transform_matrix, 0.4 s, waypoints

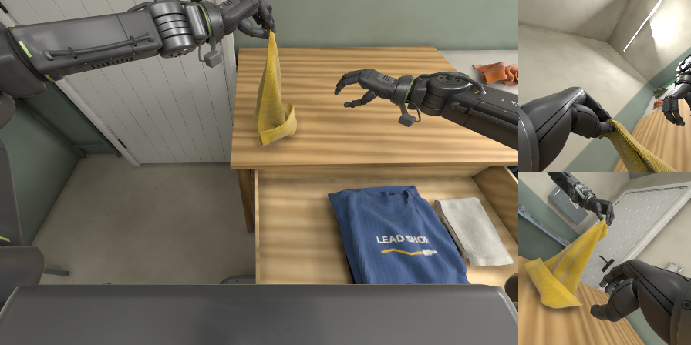R 583 -228 291, 35 50 -79, 45 65 62, 32, tips 12 17 105, 18 61 105, 4 61 105, -10 62 102, -23 63 92. L 608 -24 439, 40 -67 -63, -32 54 -78, 0, tips 12 -32 105, 17 -43 106, 4 -41 106, -11 -38 102, -23 -40 92. Base. Head 0 57. Camera 124 -1 636, 54 0 -84, 0 -100 0
right matrix: -0.819 0.450 0.355 0.583 0.573 0.646 0.504 -0.228 -0.002 0.617 -0.787 0.291; gripper: 0.032; thumb: 0.012 0.017 0.105; index: 0.018 0.061 0.105; middle: 0.004 0.061 0.105; ring: -0.010 0.062 0.102; little: -0.023 0.063 0.092
left matrix: -0.858 -0.322 0.400 0.608 -0.514 0.539 -0.667 -0.024 0.000 -0.778 -0.628 0.439; gripper: 0.000; thumb: 0.012 -0.032 0.105; index: 0.017 -0.043 0.106; middle: 0.004 -0.041 0.106; ring: -0.011 -0.038 0.102; little: -0.023 -0.040 0.092
base: 0.000 0.000 0.000
head: -0.001 1.001

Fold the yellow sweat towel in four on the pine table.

right matrix: -0.819 0.450 0.355 0.583 0.573 0.645 0.505 -0.228 -0.002 0.617 -0.787 0.291; thumb: 0.013 0.017 0.105; index: 0.018 0.062 0.106; middle: 0.004 0.062 0.105; ring: -0.010 0.061 0.102; little: -0.023 0.063 0.091
left matrix: -0.866 -0.316 0.388 0.604 -0.500 0.556 -0.664 -0.042 -0.006 -0.769 -0.639 0.489; thumb: 0.014 -0.048 0.100; index: 0.016 -0.033 0.102; middle: 0.004 -0.037 0.103
